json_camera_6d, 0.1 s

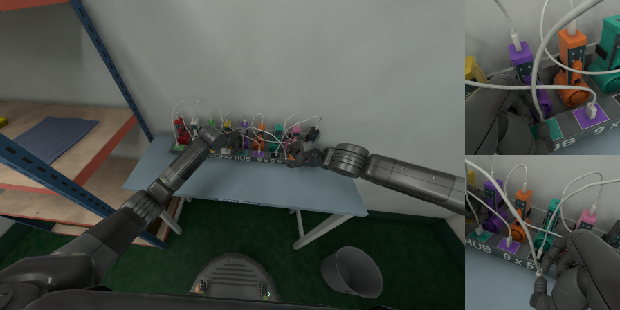R 205 22 591, -41 50 77, 12 -80 58, 1, tips 19 36 106, 19 58 108, 6 45 62, -10 43 56, -22 42 51. L 48 -29 708, 47 59 65, -12 78 -62, 0, tips 18 -36 106, 19 -57 107, 6 -43 74, -10 -40 66, -21 -39 60. Base. Camera 579, 0 -65 -76
{"right": {"position": [0.205, 0.022, 0.591], "rotation": [-0.907, -0.325, -0.269, 0.116, -0.804, 0.583], "gripper": 0.001, "thumb": [0.019, 0.036, 0.106], "index": [0.019, 0.058, 0.108], "middle": [0.006, 0.045, 0.062], "ring": [-0.010, 0.043, 0.056], "little": [-0.022, 0.042, 0.051]}, "left": {"position": [0.048, -0.029, 0.708], "rotation": [0.872, -0.215, -0.439, -0.118, 0.779, -0.616], "gripper": 0.000, "thumb": [0.018, -0.036, 0.106], "index": [0.019, -0.057, 0.107], "middle": [0.006, -0.043, 0.074], "ring": [-0.010, -0.040, 0.066], "little": [-0.021, -0.039, 0.060]}, "base": [0.000, 0.000, 0.000]}

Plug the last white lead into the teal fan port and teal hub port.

{"right": {"position": [0.205, 0.022, 0.591], "rotation": [-0.907, -0.325, -0.268, 0.116, -0.804, 0.584], "gripper": 0.000, "thumb": [0.020, 0.044, 0.102], "index": [0.020, 0.050, 0.104], "middle": [0.006, 0.045, 0.062], "ring": [-0.011, 0.043, 0.055], "little": [-0.021, 0.041, 0.051]}, "left": {"position": [0.049, -0.023, 0.715], "rotation": [0.873, -0.215, -0.438, -0.118, 0.777, -0.618], "gripper": 0.000, "thumb": [0.018, -0.036, 0.105], "index": [0.019, -0.057, 0.108], "middle": [0.006, -0.043, 0.074], "ring": [-0.010, -0.040, 0.066], "little": [-0.021, -0.039, 0.060]}, "base": [0.000, 0.000, 0.000]}
